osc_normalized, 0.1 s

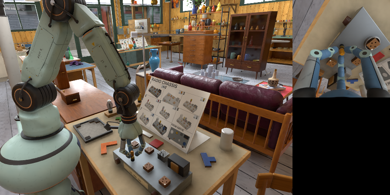R 234 -317 93, -1 0 -100, 97 24 -1, 20, tips 0 -18 146, 15 9 147, -16 8 147. Base. Camera -58 -817 565, 56 74 -38, 78 -62 -5

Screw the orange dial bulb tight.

[0.000, 0.000, 0.000, 0.000, -0.008, 0.336, 0.73, 0.000, 0.000, 0.000, 0.000, 0.000, 0.000, 0.000, 0.000, 0.000, 0.000, 0.000, 0.000]
